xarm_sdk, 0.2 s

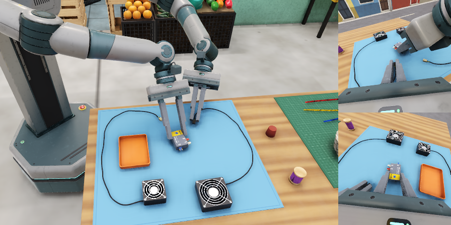R 816 54 23, 59 -32 -74, -48 -88 0, 39. L 814 151 26, 44 -74 -50, -86 -51 0, 9. Camera 1165 -406 667, -46 55 -69, 74 67 4
right.set_servo_cartesian([816.2, 54.4, 23.5, 179.9, -42.3, -28.4])
right.set_gripper_position(258)
left.set_servo_cartesian([813.8, 151.2, 26.4, -179.7, -59.7, -59.6])
left.set_gripper_position(60)

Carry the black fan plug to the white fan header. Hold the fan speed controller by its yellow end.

right.set_servo_cartesian([814.7, 47.1, 27.3, 179.8, -41.7, -10.3])
right.set_gripper_position(2)
left.set_servo_cartesian([819.8, 137.0, 30.9, -179.2, -60.1, -63.1])
left.set_gripper_position(0)
